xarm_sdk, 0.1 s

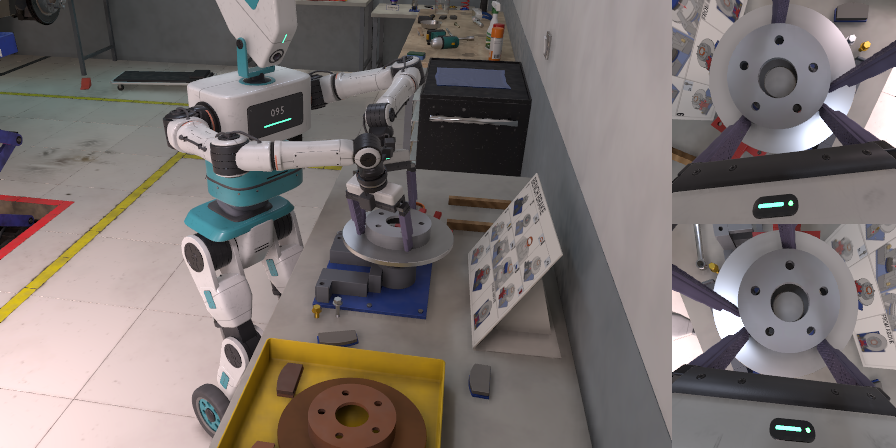R 580 -49 165, -2 30 -95, 100 10 1, 128. L 517 46 165, 25 -12 -96, -48 -88 -2, 128. Base. Camera 1407 -1108 909, -60 65 -47, 73 68 0
right.set_servo_cartesian([579.6, -48.9, 165.1, 179.4, -17.6, 95.7])
right.set_gripper_position(850)
left.set_servo_cartesian([517.2, 45.5, 164.9, -178.8, -16.0, -29.0])
left.set_gripper_position(850)
base.move(0.0, 0.0, 0.0)

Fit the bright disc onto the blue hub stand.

right.set_servo_cartesian([564.9, -21.3, 176.9, 179.1, -23.1, 97.8])
left.set_servo_cartesian([526.6, 26.7, 176.7, -178.8, -21.6, -31.0])
left.set_gripper_position(835)
base.move(0.0, 0.1, 0.0)
